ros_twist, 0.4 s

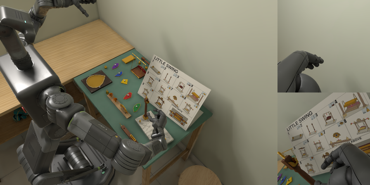R 424 -333 147, 11 94 -31, 99 -11 2, 15, tips 15 26 124, 15 68 125, 7 44 74, -10 40 66, -22 39 60. L 426 182 564, 57 -60 -56, -80 -55 -23, 96, tips 15 12 123, 21 -106 124, 4 -106 125, -13 -107 122, -28 -104 102. Base. Camera -53 -772 1110, 41 48 -77, 76 -65 0

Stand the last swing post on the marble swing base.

right_twist: {linear: {x: -0.002, y: -0.015, z: 0.004}, angular: {x: 0.00, y: 0.00, z: 0.00}}
right_gripper: {position: 0.016}
right_thumb: {thumb_x: 0.000, thumb_y: 0.000, thumb_z: 0.000}
right_index: {index_x: 0.000, index_y: 0.000, index_z: 0.000}
right_middle: {middle_x: 0.000, middle_y: 0.000, middle_z: 0.000}
right_ring: {ring_x: 0.000, ring_y: 0.000, ring_z: 0.000}
right_little: {little_x: 0.000, little_y: 0.000, little_z: 0.000}
left_twist: {linear: {x: 0.000, y: 0.000, z: 0.000}, angular: {x: 0.00, y: 0.00, z: 0.00}}
left_gripper: {position: 0.096}
left_thumb: {thumb_x: 0.000, thumb_y: 0.000, thumb_z: 0.000}
left_index: {index_x: 0.000, index_y: 0.000, index_z: 0.000}
left_middle: {middle_x: 0.000, middle_y: 0.000, middle_z: 0.000}
left_ring: {ring_x: 0.000, ring_y: 0.000, ring_z: 0.000}
left_little: {little_x: 0.000, little_y: 0.000, little_z: 0.000}
cmd_vel: {linear: {x: 0.000, y: 0.000}, angular: {z: 0.000}}
